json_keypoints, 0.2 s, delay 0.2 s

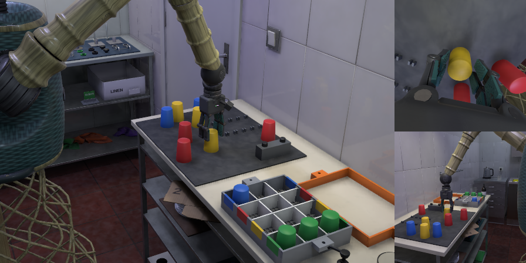R 705 -16 77, 0 0 -100, -93 -37 0, 55. Base. Camera 227 -1512 841, 25 87 -44, 96 -27 1
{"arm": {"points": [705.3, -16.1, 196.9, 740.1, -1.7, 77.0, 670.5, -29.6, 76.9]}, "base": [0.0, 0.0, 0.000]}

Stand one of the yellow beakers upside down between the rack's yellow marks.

{"arm": {"points": [705.6, -16.1, 204.9, 734.7, -4.0, 84.9, 676.6, -27.4, 84.8]}, "base": [0.2, 0.0, 0.000]}
